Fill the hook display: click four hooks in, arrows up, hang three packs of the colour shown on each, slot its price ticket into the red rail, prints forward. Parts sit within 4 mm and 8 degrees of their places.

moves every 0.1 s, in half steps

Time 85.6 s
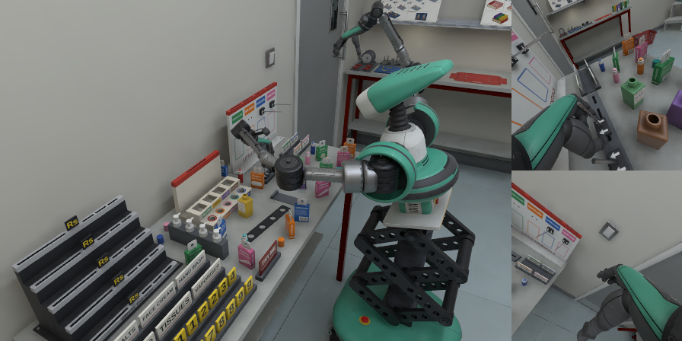C531 R602608686500600501415500553096t515488623i521606624m504606625r487607622l472604602e671628665 L509698606523596487450500413017t515475624i514431625m507456564r491459557l479459552e524662522

L503440520520500533500
L503442525527500543500e491468458
L503444530531500549500m500499499r500498499l500499499
L503450532533500553500
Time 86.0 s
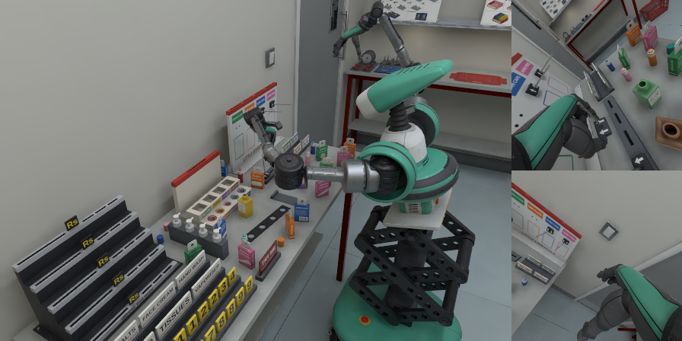C531 R602608686500600501415500553096t515488623i521606624m504606625r487607622l472604602e671628665 L509687613492600505450500413018t515475624i514431625m507455563r490457556l478459551e522656515

L502452534535502557500
L502452534535502557500
L500454533533500555500
L500456533533500555500e501486473
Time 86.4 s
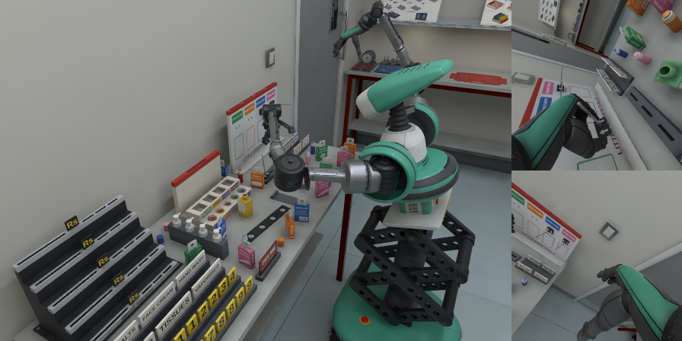C531 R602608686500600501415500553096t515488623i521606624m504606625r487607622l472604602e671628665 L507676621454584527449500414018t515475624i514431625m507454563r490457556l478458550e522654508

L501458536535502557500e501488476
L499458534536502555500
L498460536534500554500
L491464536531500549500
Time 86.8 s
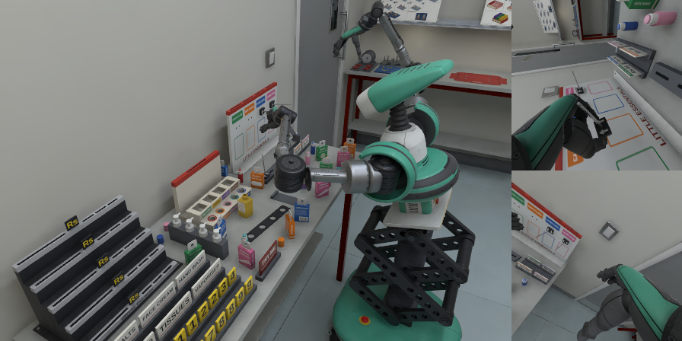C531 R602608686500600501415499553096t515488623i521606624m504606625r487607622l472604602e671628665 L506667629427552544448500414018t515475624i514431625m507454563r490457556l478458550e522653505

L482470537524500541500
L472478534517500531500
L467488530509500517500
L466494525505500506500
